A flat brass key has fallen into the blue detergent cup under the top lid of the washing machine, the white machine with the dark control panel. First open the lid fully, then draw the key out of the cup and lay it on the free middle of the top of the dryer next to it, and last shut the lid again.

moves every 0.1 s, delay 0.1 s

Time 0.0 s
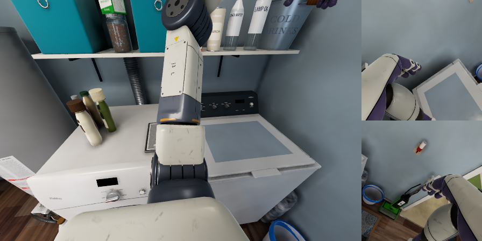C536 R564467248500600500599500511096t515488623i521606624m504606625r487607622l472604602e529476186 L583485356500600500401500489096t515512623i521394624m504394625r487393622l472396602e505496342 E584536

hold
B501500503
B504500512
B509500524
B513500536
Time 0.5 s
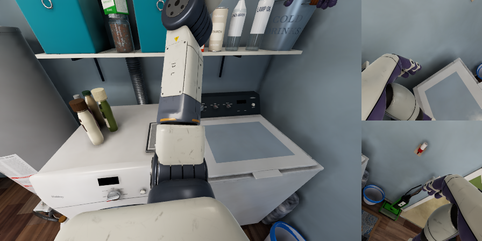C536 R564467248500600500599500511096t515488623i521606624m504606625r487607622l472604602e529476186 L583485356500600500401500489096t515512623i521394624m504394625r487393622l472396602e506496342 E584536

B517500546
B521499556
B524498564
B526497571
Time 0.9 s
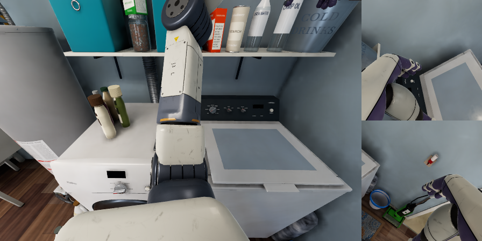C536 R564467248500600500599500511096t515488623i521606624m504606625r487607622l472604602e527476185 L583485356500600500401500489096t515512623i521394624m504394625r487393622l472396602e507496341 E584536

B528495575
B529493579
B529491580
B528490580
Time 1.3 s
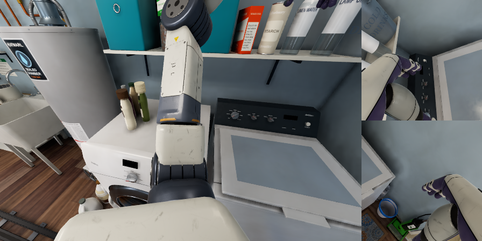C536 R564467248500600500599500511096t515488623i521606624m504606625r487607622l472604602e529476186 L583485356500600500401500489096t515512623i521394624m504394625r487393622l472396602e505496342 E584536

B527489577
B524488572
B521488565
B518488558
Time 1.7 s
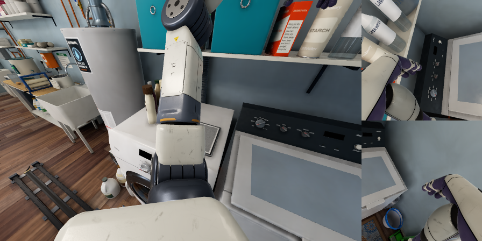C536 R564467248500600500599500511096t515488623i521606624m504606625r487607622l472604602e527476185 L583485356500600500401500489096t515512623i521394624m504394625r487393622l472396602e506496342 E584536

B515489549
B511492539
B507494527
B504496516
